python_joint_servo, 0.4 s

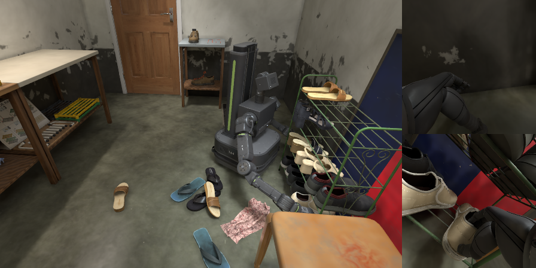R joints 35 41 -10 57 86 -60 -62, 618 -403 154, 26 19 -95, 77 55 32, 31, tips 12 15 104, 19 60 105, 3 57 105, -10 63 102, -25 72 92. L joints -42 35 6 129 -23 -51 104, 355 369 94, 53 -10 -84, -53 -82 -23, 78, tips 13 7 104, 17 -83 106, 3 -86 105, -11 -86 102, -23 -82 89. Torso joints 12. Base. Camera 667 -1352 1166, -55 64 -53, 76 65 1
right.servo_j([0.608, 0.721, -0.176, 1.000, 1.502, -1.053, -1.074])
right.gripper.move(0.031)
right.move_thumb(0.012, 0.015, 0.104)
right.move_index(0.019, 0.060, 0.105)
right.move_middle(0.003, 0.057, 0.105)
right.move_ring(-0.010, 0.063, 0.102)
right.move_little(-0.025, 0.072, 0.092)
left.servo_j([-0.736, 0.615, 0.098, 2.260, -0.403, -0.887, 1.822])
left.gripper.move(0.078)
left.move_thumb(0.013, 0.007, 0.104)
left.move_index(0.017, -0.083, 0.106)
left.move_middle(0.003, -0.086, 0.105)
left.move_ring(-0.011, -0.086, 0.102)
left.move_little(-0.023, -0.082, 0.089)
torso.move(0.012)
base.move(0.000, 0.000, 0.000)

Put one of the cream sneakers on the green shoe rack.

right.servo_j([0.479, 0.766, -0.040, 1.110, 1.651, -1.045, -1.138])
right.gripper.move(0.030)
right.move_thumb(0.012, 0.018, 0.104)
right.move_index(0.018, 0.061, 0.105)
right.move_middle(0.003, 0.060, 0.105)
right.move_ring(-0.010, 0.061, 0.102)
right.move_little(-0.023, 0.068, 0.092)
left.gripper.move(0.079)
left.move_thumb(0.013, 0.006, 0.104)
left.move_index(0.018, -0.087, 0.105)
left.move_little(-0.024, -0.085, 0.087)
